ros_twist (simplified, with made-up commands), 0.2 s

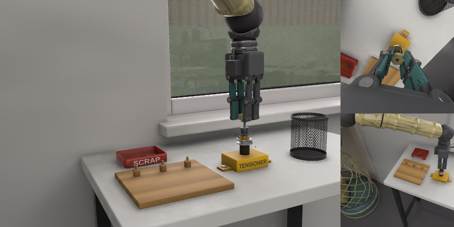R 822 -699 1069, 0 -1 -100, -48 -88 1, 26. Base. Camera -9 -852 1222, 91 38 -18, 38 -92 -4

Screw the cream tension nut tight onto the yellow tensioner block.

twist: {linear: {x: -0.001, y: -0.001, z: -0.022}, angular: {x: 0.00, y: 0.00, z: 0.00}}
gripper: {position: 0.022}
cmd_vel: {linear: {x: 0.000, y: 0.000}, angular: {z: 0.00}}
